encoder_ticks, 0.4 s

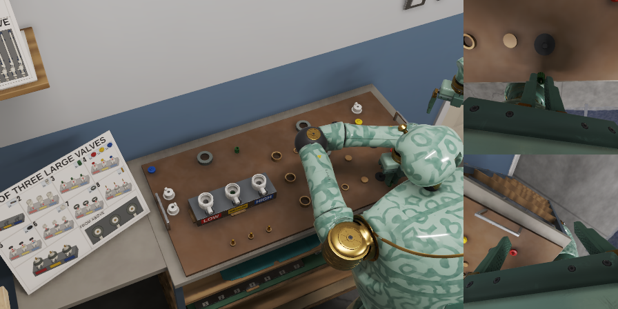R joints 146 75 -111 116 -118 126 -138, 445 -375 147, 1 1 -100, -71 -70 -1, 110. L joints 114 -7 -88 108 132 -108 135, 334 -98 62, 0 0 -100, -24 -97 0, 15. Torso joints 176. Base. Camera -325 751 1348, 58 -25 -78, -40 -92 1
3709,2901,783,3364,707,3476,474,110,3349,1972,1043,3273,3546,824,3579,15,176,0,0,2048

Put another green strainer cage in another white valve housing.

3711,2900,784,3364,706,3479,473,110,3359,2165,1063,3398,3585,796,3528,13,175,0,0,2048
